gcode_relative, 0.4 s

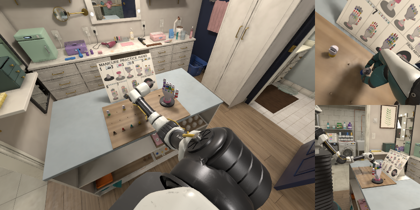R 579 -435 37, 0 0 -100, 94 -35 0, 10, tips 15 29 124, 15 64 125, 6 43 74, -10 40 66, -21 39 60. Base. Head -48 46. Camera 56 -64 677, 45 -52 -73, -74 -67 1

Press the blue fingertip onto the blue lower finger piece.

G91 G1 X0.0 Y0.0 Z0.0 A0.0 B0.0 C0.0 S2.9
M100 (thumb) 0.2 3.6 -0.4
M100 (index) 1.1 -5.0 -0.8
